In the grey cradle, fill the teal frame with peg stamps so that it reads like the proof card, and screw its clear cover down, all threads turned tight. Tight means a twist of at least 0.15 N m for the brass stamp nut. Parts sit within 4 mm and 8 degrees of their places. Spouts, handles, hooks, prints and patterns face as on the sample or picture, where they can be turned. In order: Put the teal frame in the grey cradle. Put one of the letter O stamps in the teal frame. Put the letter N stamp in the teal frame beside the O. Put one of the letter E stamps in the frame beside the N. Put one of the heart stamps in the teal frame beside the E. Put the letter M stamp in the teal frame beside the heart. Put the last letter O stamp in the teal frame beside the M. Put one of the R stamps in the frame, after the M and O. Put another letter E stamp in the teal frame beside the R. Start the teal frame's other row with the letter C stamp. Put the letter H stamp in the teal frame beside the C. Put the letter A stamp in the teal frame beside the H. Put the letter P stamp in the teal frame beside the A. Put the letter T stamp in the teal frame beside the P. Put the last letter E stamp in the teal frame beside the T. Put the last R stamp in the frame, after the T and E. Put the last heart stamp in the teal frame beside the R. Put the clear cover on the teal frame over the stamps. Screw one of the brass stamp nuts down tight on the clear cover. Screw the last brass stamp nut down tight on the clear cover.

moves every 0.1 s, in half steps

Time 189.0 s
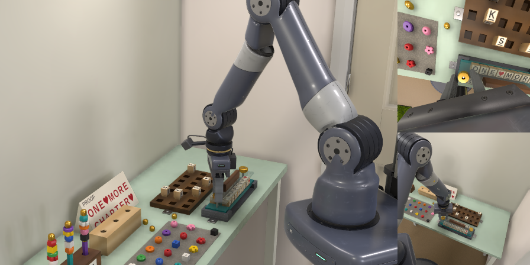C519 R515687654501600500478500598032e541553631

R500500498500382500500
R500498500500384500500
R502498500500380500500
R502500500500380500500
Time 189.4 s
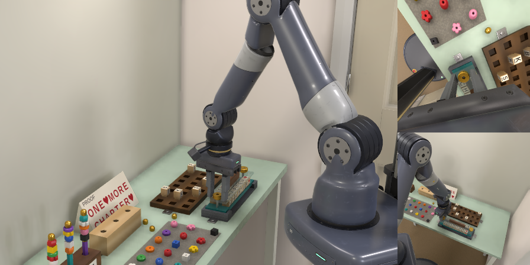C519 R515687654501600500410500544032e542552630

R500500500500382500500
R500500500500382500500
R500500498500382500500
R500500498500382500500
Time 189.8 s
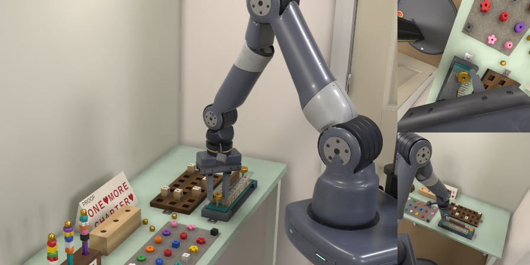C519 R515687653500600500409500458032e541553631

R500498500500382500500
R502498500500382500500
R502500500500382500500
R500500500500382500500
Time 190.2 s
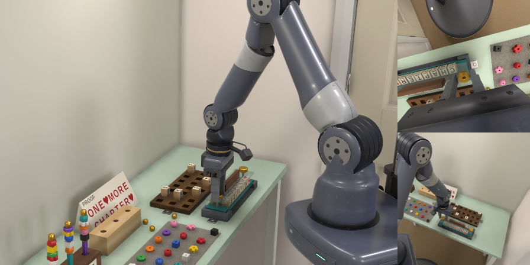C519 R515687654500600500477500403032e542552631

R500500500500382500500
R500498498500382500500
R500498498502380500500
R500500500502382500500
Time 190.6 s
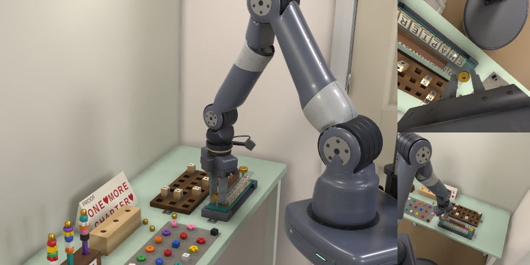C519 R515687653500600500561500421032e542552631

R500500500500384500500
R500500500500382500500
R502498500500382500500
R502500498500382500500
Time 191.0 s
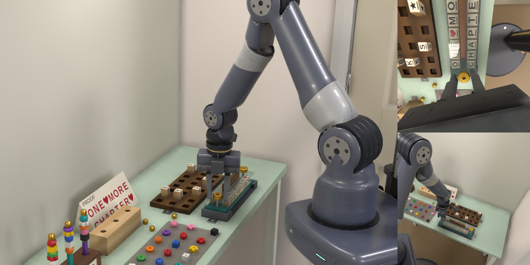C519 R515687654500600500600500499032e542553631

R500500498502384500500
R500500498502392500468
R500498500500432500500
R500498500500476500500
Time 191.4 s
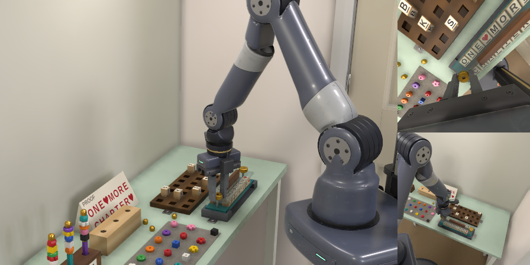C519 R515687653500600500581500558025e542552631

hold
R500498500500500500500
hold
hold
R500500500500550500500
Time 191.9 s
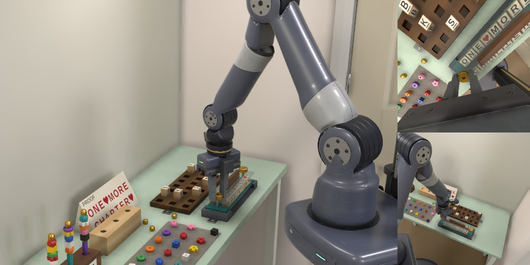C519 R515687653500600500584500554025e541553631

R500500500500600500500
R500498500500616500500
R500498500500616500500
R500500500500620500500
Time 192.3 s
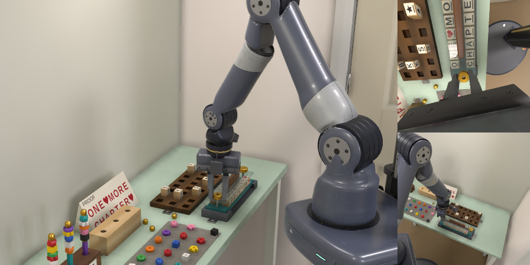C519 R515687653500600500596500470025e541553631

R500500500500620500500
R500498500500618500500
R500500500500616500500
R500500500500620500500
